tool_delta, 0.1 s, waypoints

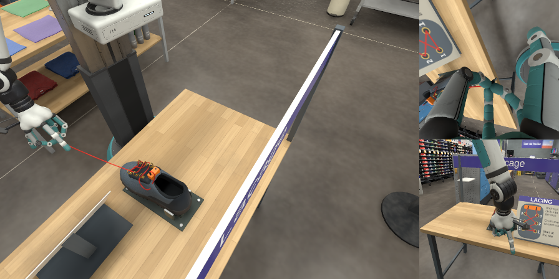R -546 675 503, 28 93 -22, 34 12 93, 2, tips 0 -7 133, 98 -32 140, 6 8 133, -7 8 132, -97 -31 141. Base. Camera 849, 0 80 61, 100 0 0

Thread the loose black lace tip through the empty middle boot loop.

R519499492500500500498t500503497i500500500m496496496r503498498l500500500 B500500500
